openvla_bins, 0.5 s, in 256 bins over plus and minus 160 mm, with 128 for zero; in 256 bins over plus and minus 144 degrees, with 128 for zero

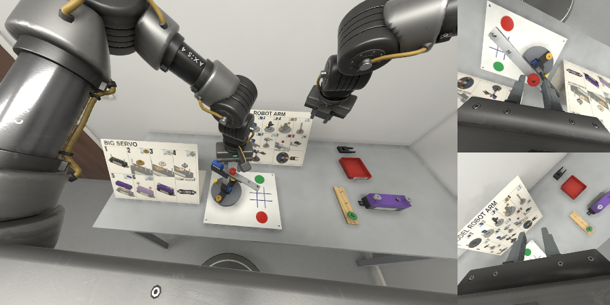R 310 -120 519, 29 24 93, 81 45 -37, 32. L 14 58 550, -3 63 77, -100 4 -7, 34. Base. Head 5 50. Camera 726, 0 -64 -77

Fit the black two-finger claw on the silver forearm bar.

128 128 128 128 128 128 74 118 107 134 123 114 107 79 128 128 128 128 128
